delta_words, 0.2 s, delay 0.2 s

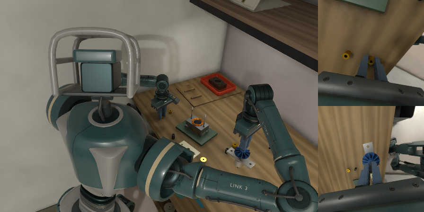R 293 660 625, 0 100 0, -75 0 -66, 7. L 21 911 1072, 0 100 0, -74 0 -67, 16. Base. Camera 930, 0 62 78, 100 -1 0

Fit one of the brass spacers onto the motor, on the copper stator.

R up 1 close 7 L up 5 close 6 B500500500
